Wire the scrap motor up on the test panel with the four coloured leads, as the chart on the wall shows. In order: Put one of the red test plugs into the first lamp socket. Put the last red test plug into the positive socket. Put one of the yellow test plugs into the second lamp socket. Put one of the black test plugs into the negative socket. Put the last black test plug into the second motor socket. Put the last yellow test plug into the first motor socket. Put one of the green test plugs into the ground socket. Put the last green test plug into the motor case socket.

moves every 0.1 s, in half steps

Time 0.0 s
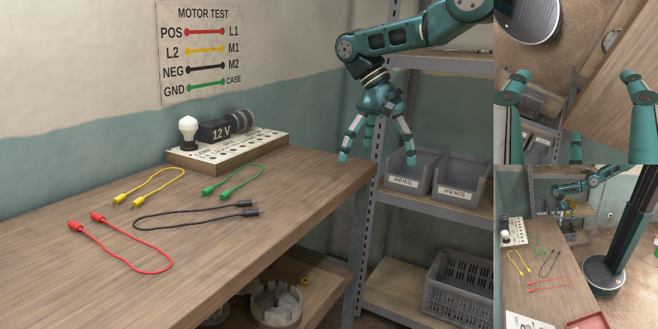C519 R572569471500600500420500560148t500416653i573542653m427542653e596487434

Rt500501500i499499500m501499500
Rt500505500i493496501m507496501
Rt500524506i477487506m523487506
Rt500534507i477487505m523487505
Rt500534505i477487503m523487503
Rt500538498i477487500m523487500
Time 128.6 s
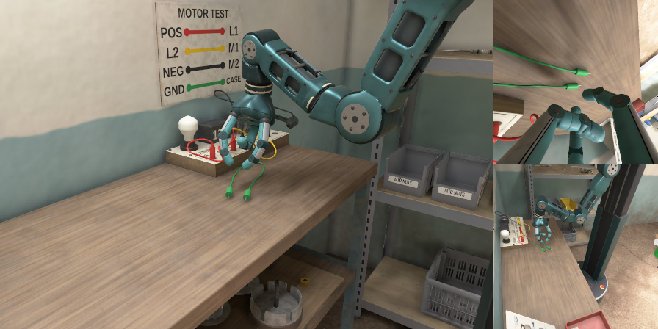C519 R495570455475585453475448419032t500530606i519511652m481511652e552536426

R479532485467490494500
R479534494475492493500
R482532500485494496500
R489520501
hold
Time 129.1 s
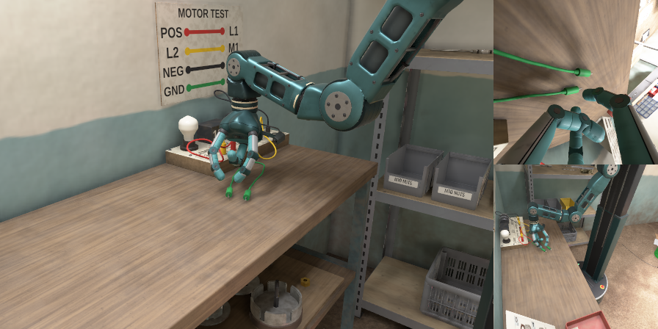C519 R491577454481577439477436427032t500530606i519511652m481511652e546532432

hold
hold
R500514500
R500528500
R500530500
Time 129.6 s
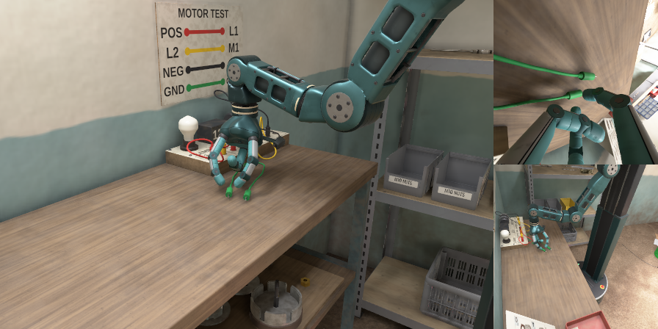C519 R491581454481577439477436427032t500530606i519511652m481511652e546533431

R500526500
R500520500
R500514500
hold
hold
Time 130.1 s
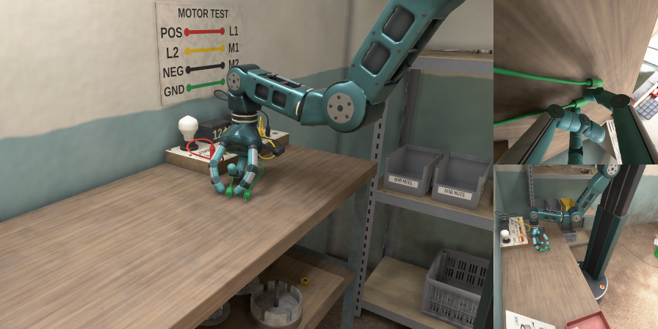C519 R491585454481577439477436427032t500530606i519511652m481511652e546533431

hold
hold
Ri491495500m509495500
Ri481489489m519489489
Ri481489489m519489489
Ri481489488m519489488
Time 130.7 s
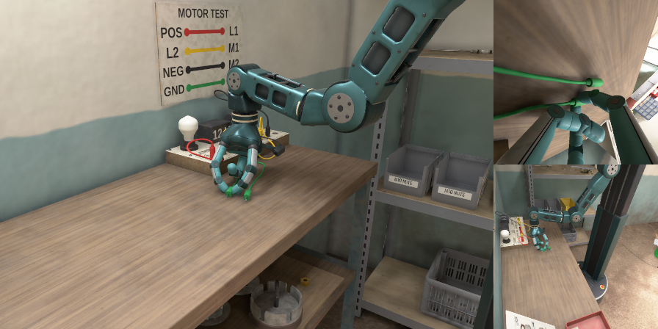C519 R491584454481577439477436427022t500530606i512507650m488507650e547533431

Ri482489487m518489487
hold
hold
hold
hold
R502482501502502501500
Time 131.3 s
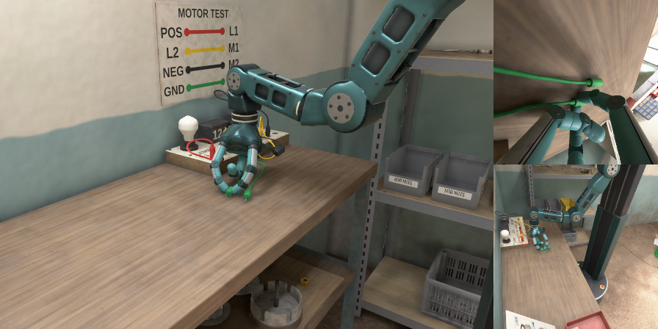C519 R491584454481577439477436427021t500530606i512507650m489506649e547533431

R503464503505504504500
R505454504516508508500
R508452506528512510500
R509458508532514511500
R509464508532514511500
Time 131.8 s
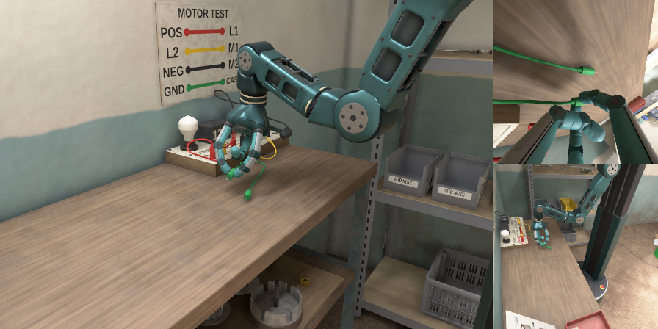C519 R492575455472584453475446419021t500530606i512507650m489506649e552537425

R510470510534512512500
R510474510534512512500
R510476510534510512500
R511478512535508511500
R513478513538506510500
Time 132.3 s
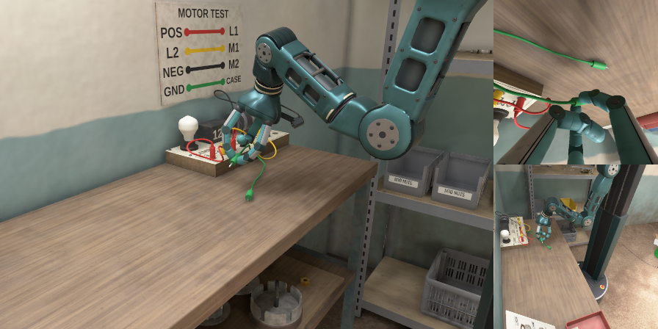C519 R495567460458590488470474408021t500530606i512507650m489506649e561541415

R511480514538504510500
R510482516537504512500
R512482517535502511500
R515482517536500509500
R515482520538500510500
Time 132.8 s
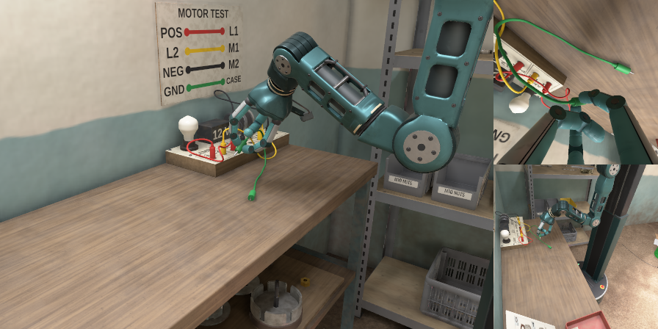C519 R498561465450584519469503405021t500530606i512507650m489506649e572542406

R515482523538498510500
R517482524538496510500
R517484527536494509500
R519486528538492507500
R517488529537490505500
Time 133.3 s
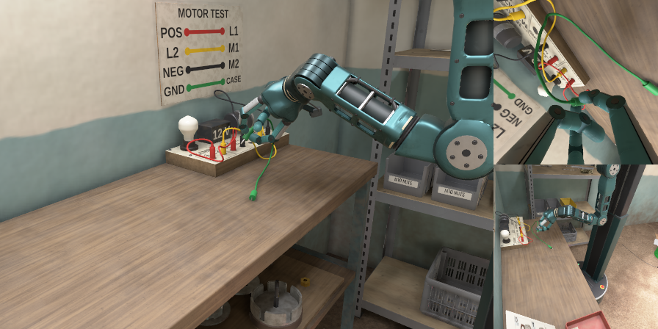C519 R502557472442570542471530409021t500530606i512507650m489506649e585542399

R517488529539488503500
R518488532537488502500
R518488532535486498500
R516488534536484493500
R517490537536484491500
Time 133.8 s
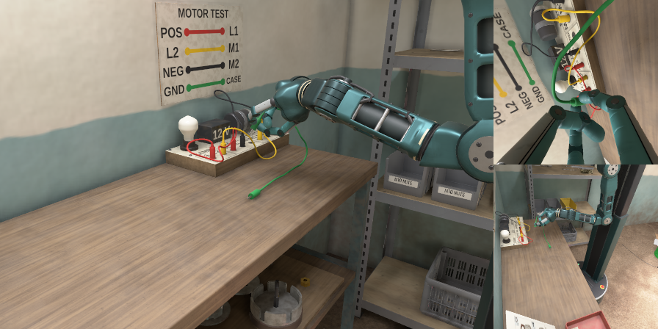C519 R507553481436552556483562423021t500530606i512507650m489506649e590540392

R515492538533484488500
R514494537530482486500
R512494530521484486500
R508492525516490490500
R506494521513492490500
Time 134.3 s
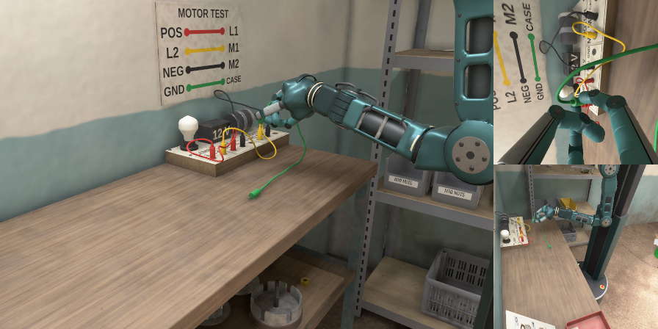C519 R510551490433546559500579439021t500530606i512507650m489506649e585541390

R506498521514490489500
R507498526515486484500
R508498538516482480500
R507502545515478476500
R508506548513476472500
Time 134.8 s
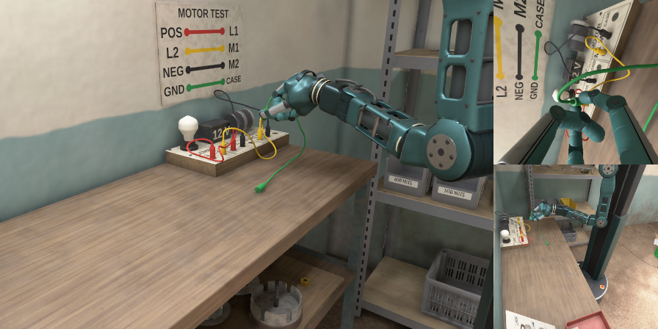C519 R512551498433548556521585452021t500530606i512507650m489506649e578542396

R504510549508476471500
R498514550503476471500
R492518545499480476500
R488520537497488482500
R491514524498494490500
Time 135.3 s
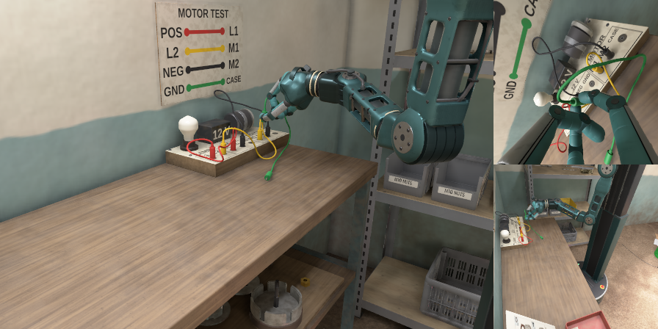C519 R511555510436562545549578461021t500530606i512507650m489506649e573542414

hold
hold
hold
hold
hold
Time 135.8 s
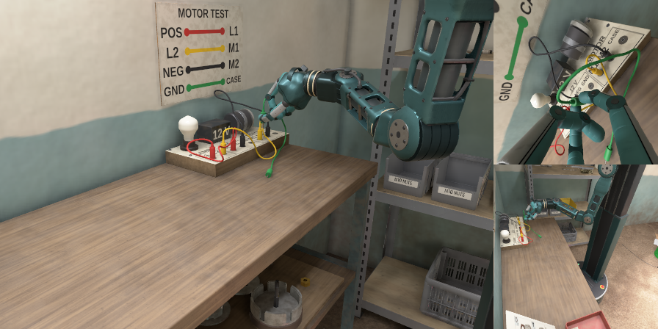C519 R511556511436563544550577461021t500530606i512507650m489506649e572542416

R491498508
R482498516498500499500
R475504524
R473514530
R477526525
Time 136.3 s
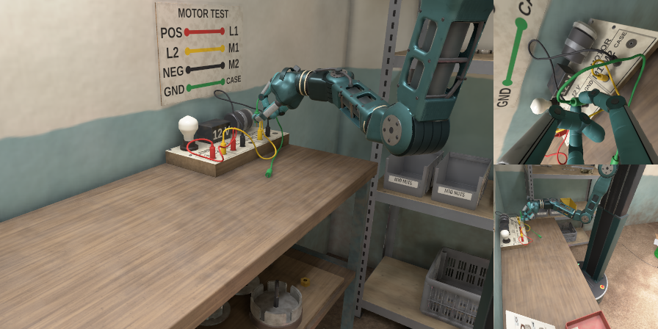C519 R506557516437564544550577461021t500530606i512507650m489506649e570541421

R483536517
R491538508
R496538502
R499530502
R500520500
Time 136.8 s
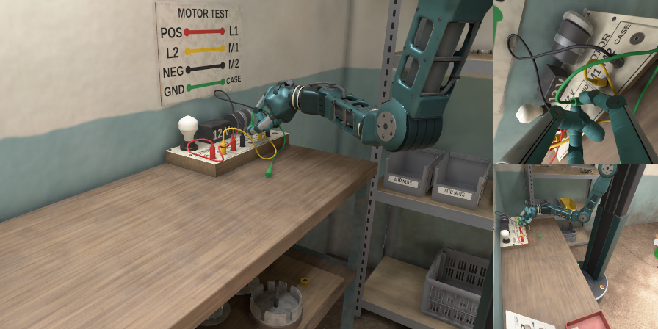C519 R503567519437564544550577461021t500530606i512507650m489506649e569540424

R502516501
R500516500
R500512500
hold
hold
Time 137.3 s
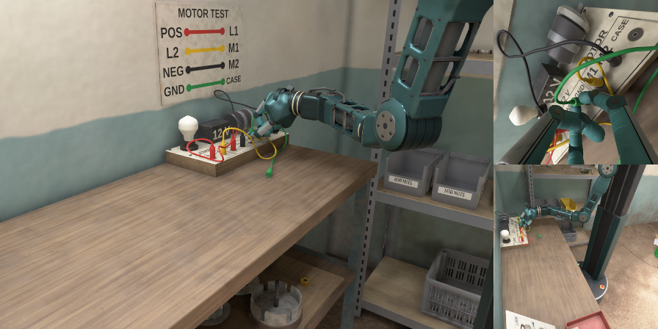C519 R503570519437564544550577461021t500530606i512507650m489506649e569540424

hold
R500508500
R500514500
R500518500
R500520500
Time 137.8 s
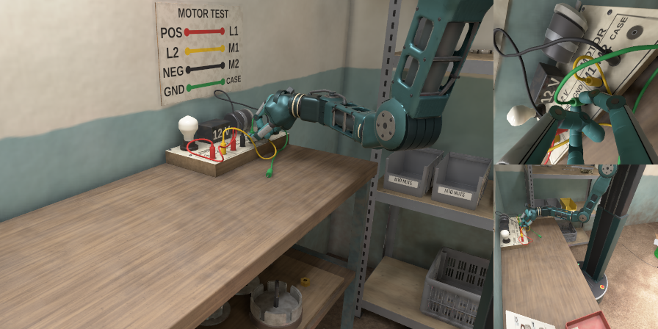C519 R504571519437564544550577461021t500530606i513507650m489506649e569540424

R500522500
R499522502
R500522500
R500524500
hold
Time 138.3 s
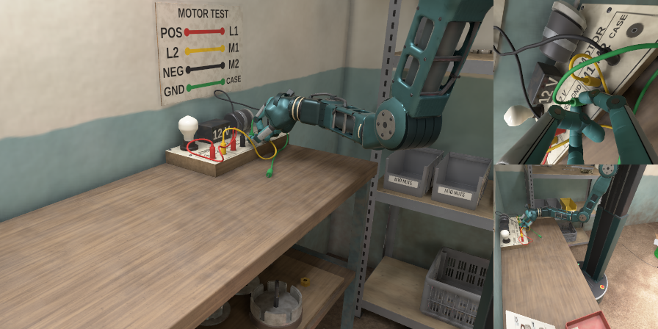C519 R503572519436563544550578462021t500530606i512507650m489506649e569540425

R500520500
R500514500
R500506500
R500500500t500500499
R501496498
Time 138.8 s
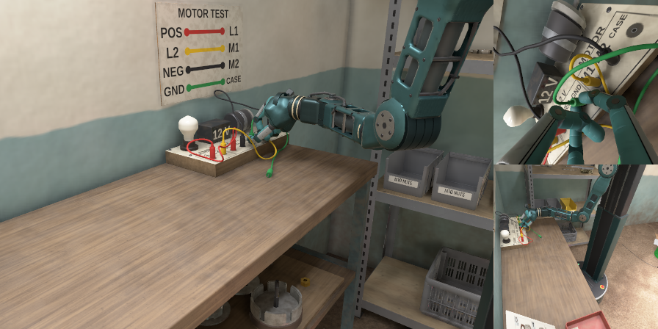C519 R503572519437564544550577461021t500530606i512507650m489506649e569540424

R501494498
hold
hold
Rt500500501i499500498m501499497
Ri509505498m491505498
Ri509505498m491505498
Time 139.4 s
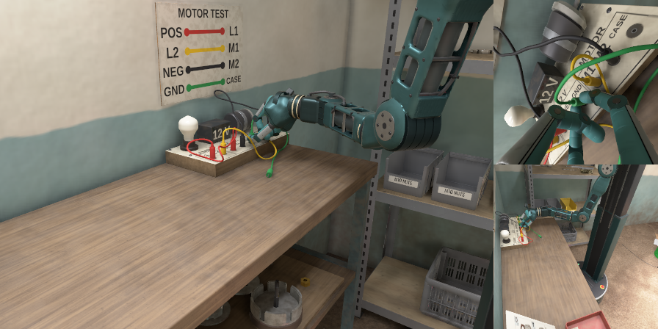C519 R503572519437564544550577461024t500530606i514508649m487507648e569540424

Ri509505498m491505498
R500502500i504502502m493504502
Rt500500499i499500504m498501505
Ri496498503m503498503
Ri497498502m503498503
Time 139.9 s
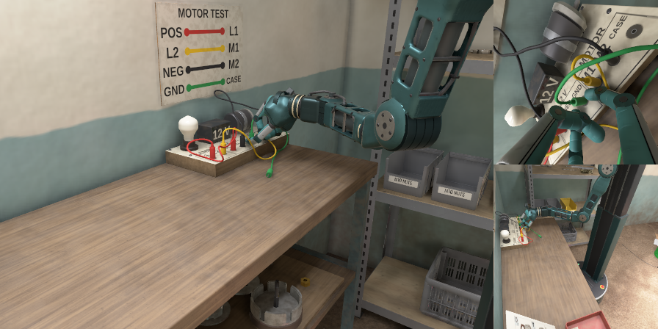C519 R504572519437564544550577461037t500530606i521512651m478513650e569540424

Ri498499501m502499502
hold
Rt500500501m501500501
hold
R501498498
R512486489503502503500
R525474476506506505500
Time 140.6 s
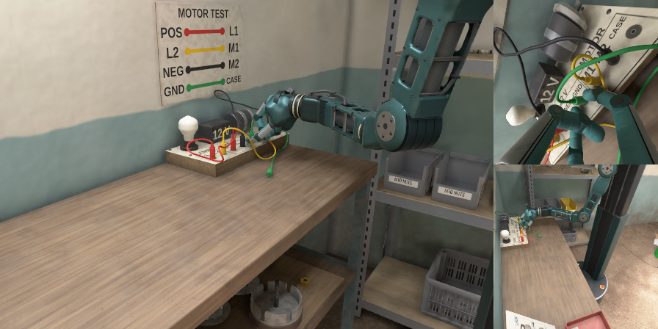C519 R504570518437563545550577461032t500530606i519511652m481511652e570540423

R531470466507516511500
R530470460505528517500
R524476461502534517500
R521482465497536516500
R516486467491534514500
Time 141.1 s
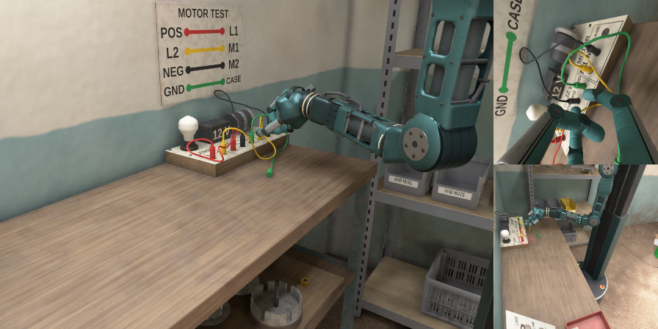C519 R512563509442554561529584453032t500530606i519511652m481511652e575542405

R512490469487534513500
R510492472483532512500
R510496472478532511500
R507496475475530508500
R505500475474528507500
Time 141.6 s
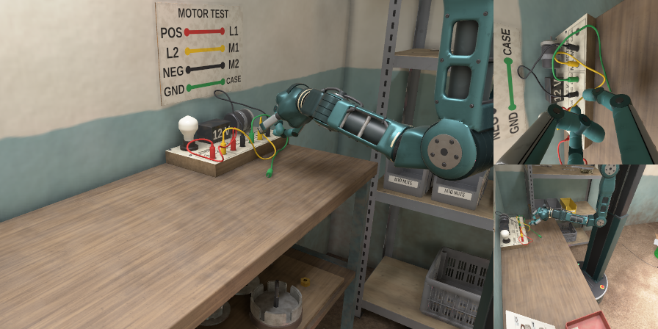C519 R515562501455560566504575434032t500530606i519511652m481511652e580542398

R503502477472526506500
R504502480470526502500
R502502481469524500500
R501504480467522499500
R501506483466520498500
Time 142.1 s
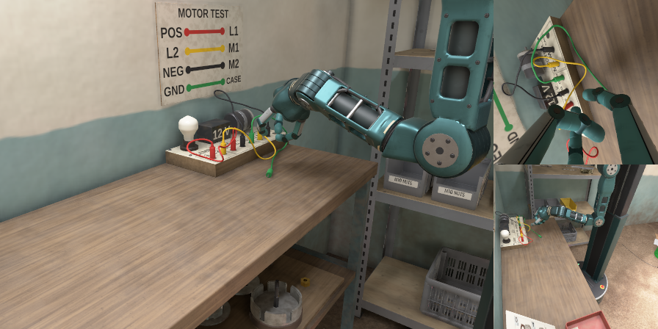C519 R516563495468576556486555418032t500530606i519511652m481511652e577542402

R500506484466518498500
R500506484463516498500
R500506484461514497500
R500506487463510495500
R499508489463508495500
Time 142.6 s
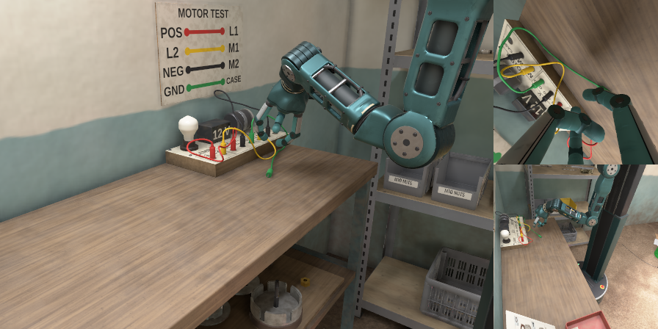C519 R516565490476592532475526407032t500530606i519511652m481511652e568542412

R500508490460506496500
R499510492460506496500
R498510493461504497500
R498510493460500498500
R498510493460498498500
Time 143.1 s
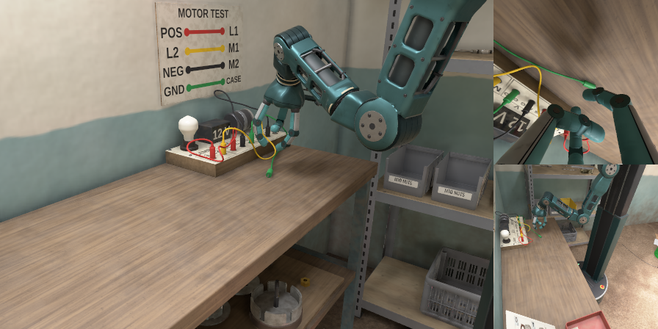C519 R516568487479598498471492405032t500530606i519511652m481511652e559539425

R499510494462498500500
R499512494462496500500
R498514493462494500500
R497516495463492498500
R495516496463490498500
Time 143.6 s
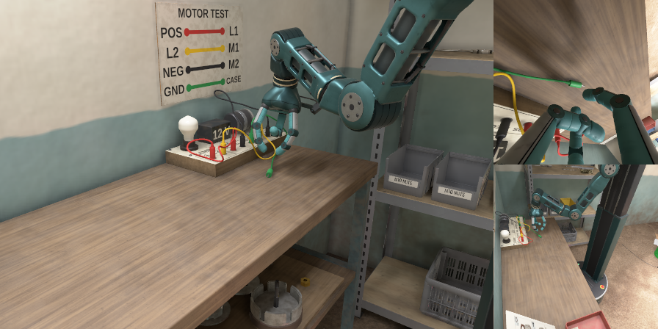C519 R515571484481591463475459412032t500530606i519511652m481511652e555533437

R497518497464488499500
R497522497466488501500
R496524499473490501500
R494522501482494500500
R497514500
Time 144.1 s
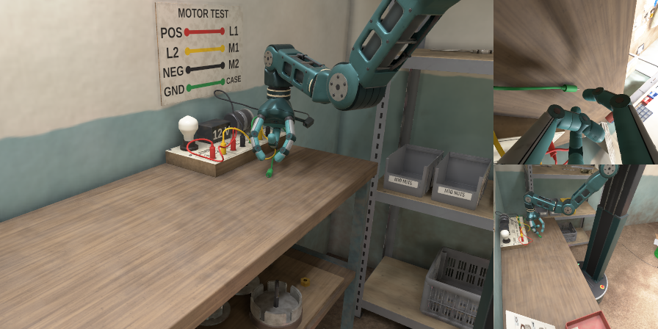C519 R514576483486577437483436425032t500530606i519511652m481511652e551527448

hold
hold
hold
R500514500500498500500
R502528501500496500500
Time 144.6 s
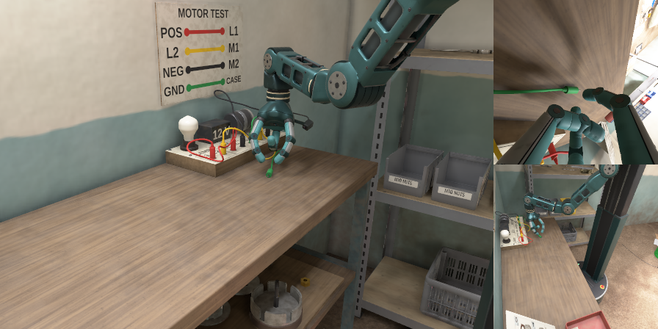C519 R514578483486576437483435425032t500530606i519511652m481511652e551526448

R502530501
R502526501
R500520500
R500514500
hold
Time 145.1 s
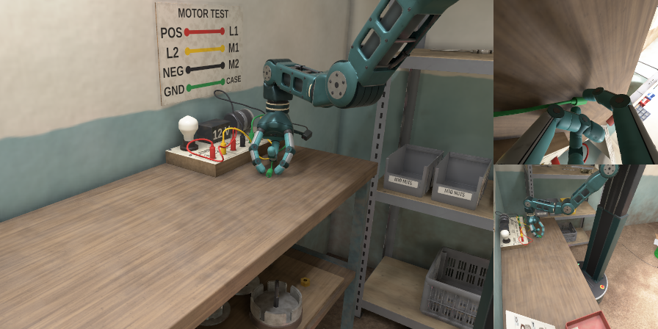C519 R514584483487576437484435425032t500530606i519511652m481511652e551526449

R500502500
hold
hold
Ri491495500m509495500
Ri481489490m519489489
Ri481489489m519489489
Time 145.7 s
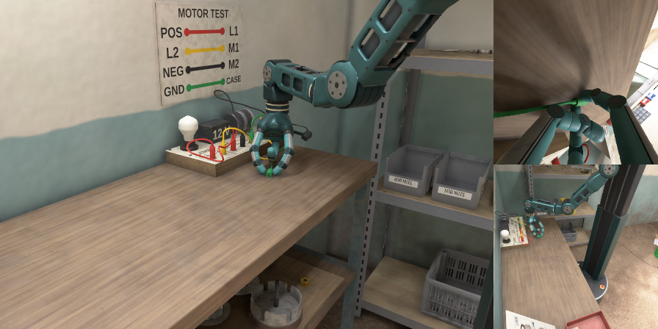C519 R514584483487576437484435425023t500530606i512507651m486508652e551526448

Ri481489487m519489487
Ri482489487m519489487
hold
hold
hold
hold
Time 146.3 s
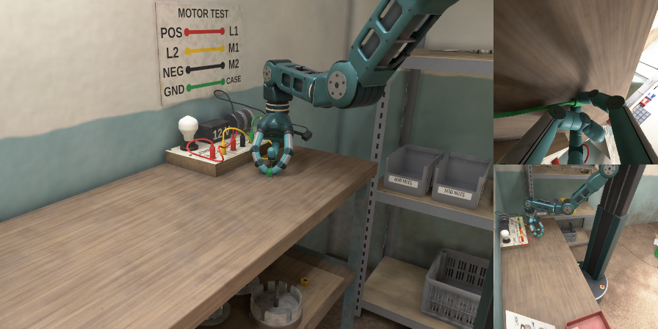C519 R514584483487576437484435425021t500530606i511506650m488507650e551526448

R503484503503500500500
R506466505507500501500
R509456508518502500500
R512456510527506499500
R512460510532508498500
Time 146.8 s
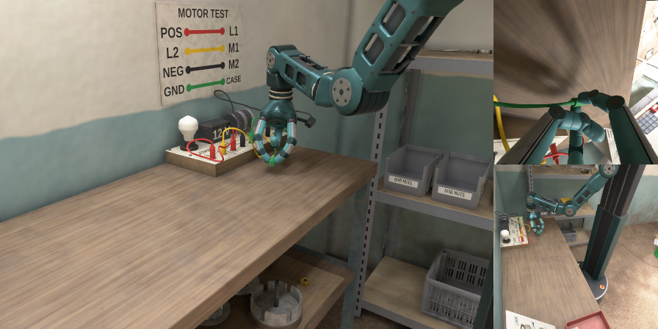C519 R516576485486584447483445418021t500530606i511506650m488507650e553529444

R511466512534506499500
R508470512537504499500
R508474512537504499500
R508476512535504498500
R508478512535504498500
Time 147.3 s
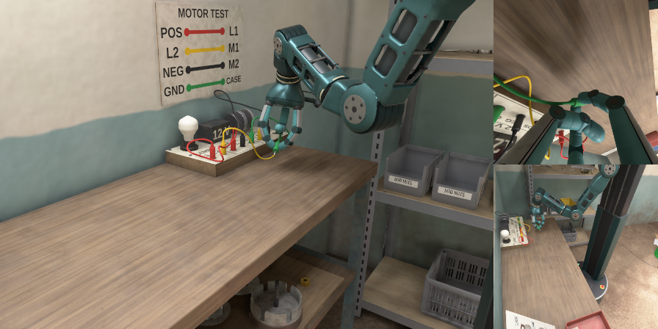C519 R519569489485597479478476406021t500530606i511506650m488507650e556535434

R507480513537502496500
R508480512537500496500
R507482513537498496500
R507484513538498497500
R509484515537498499500
